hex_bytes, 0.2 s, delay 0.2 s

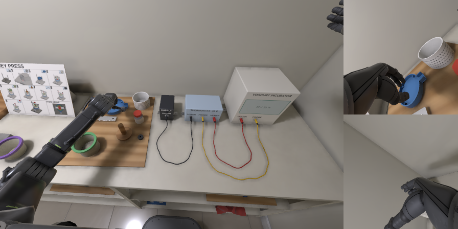R 335 50 370, -24 0 97, 92 33 23, 81, tips 13 -10 103, 18 89 104, 3 90 105, -11 90 102, -24 88 86. L -311 518 521, -20 94 27, 9 29 -95, 20, tips 12 -23 105, 20 -56 105, 5 -56 105, -8 -34 56, -18 -33 50. Base. Camera 1494, 0 75 66, 100 0 0

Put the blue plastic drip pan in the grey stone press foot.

8008008008008008000008008008008008008008008008008008008008008008008297958527BF7E6634C22800800800800800800800800800800800800800800800800800800
